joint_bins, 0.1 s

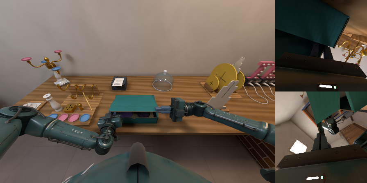R joints 47 59 -74 101 -11 52 3, 394 -97 158, -4 100 2, -43 0 -90, 2. L joints 65 38 -118 123 -27 -95 122, 454 141 82, 98 4 -21, -7 99 -14, 16. Torso joints 409. Base. Head 0 41. Camera 113 0 525, 75 0 -66, 0 -100 0

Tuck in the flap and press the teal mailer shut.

128 128 128 128 128 128 128 7 126 129 127 133 125 123 126 36 128 128 128 128 128 128
